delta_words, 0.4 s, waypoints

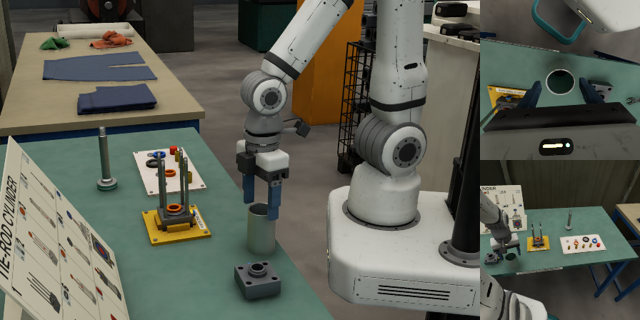R 46 475 906, 0 100 -2, 53 -2 -85, 73. Base. Camera 573, 0 39 92, 100 -1 0

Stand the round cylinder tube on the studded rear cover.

R right 3 down 17 near 1 tipaway 0 B500500500
